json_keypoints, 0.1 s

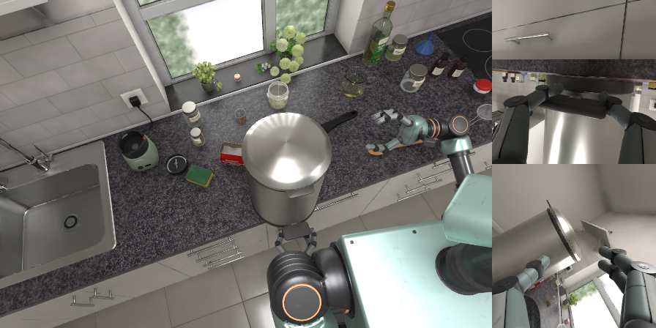R 437 -74 353, 0 99 16, 42 -14 90, 74, tips 0 -46 145, 12 45 147, -12 45 147. L 274 168 36, 94 -21 -28, 21 98 -3, 68, tips 0 46 145, 12 -24 144, -12 -56 146. Camera 32 281 1088, 46 2 -89, -14 -99 -9
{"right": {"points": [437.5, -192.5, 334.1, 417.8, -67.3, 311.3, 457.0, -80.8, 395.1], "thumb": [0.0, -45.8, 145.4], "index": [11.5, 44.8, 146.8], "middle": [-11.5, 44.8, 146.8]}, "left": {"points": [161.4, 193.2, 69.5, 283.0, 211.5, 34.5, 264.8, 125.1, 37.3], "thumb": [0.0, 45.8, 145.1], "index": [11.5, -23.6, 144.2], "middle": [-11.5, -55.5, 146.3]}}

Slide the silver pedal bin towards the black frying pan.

{"right": {"points": [437.1, -193.2, 334.2, 417.4, -68.0, 311.3, 456.7, -81.5, 395.3], "thumb": [0.0, -46.1, 145.4], "index": [11.5, 45.1, 146.8], "middle": [-11.5, 45.1, 146.8]}, "left": {"points": [161.4, 193.5, 71.6, 281.8, 203.3, 37.6, 265.7, 131.8, 38.9], "thumb": [0.0, 24.4, 143.0], "index": [11.5, -23.7, 144.2], "middle": [-11.5, -23.4, 144.3]}}
